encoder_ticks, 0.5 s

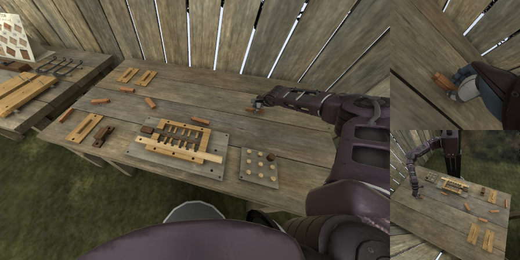R joints 89 53 -120 70 66 -33 54, 605 -376 20, 0 -1 -100, 97 -26 0, 13, tips 13 26 104, 20 52 105, 6 52 105, -9 34 54, -18 33 49. Torso joints 648. Base. Camera 124 -8 539, 58 -4 -82, -7 -100 0
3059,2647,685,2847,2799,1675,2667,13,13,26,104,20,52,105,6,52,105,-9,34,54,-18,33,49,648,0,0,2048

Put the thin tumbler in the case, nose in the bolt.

3180,2700,689,2975,2840,1582,2600,0,14,35,102,19,47,104,5,47,103,-8,34,51,-17,34,46,648,0,0,2048
